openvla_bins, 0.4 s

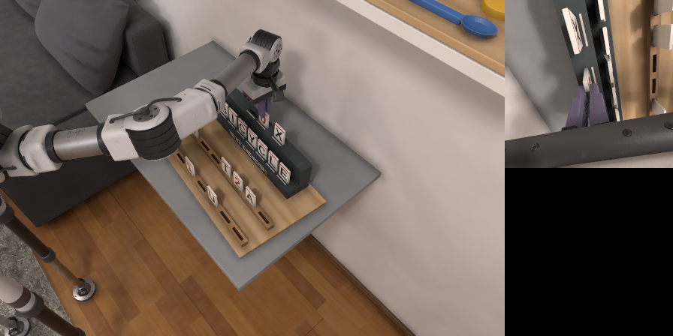R 33 -160 1137, 0 59 80, -82 46 -34, 5. Base. Camera 987, 0 -59 -81

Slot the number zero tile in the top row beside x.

128 128 128 128 128 128 46 128 128 128
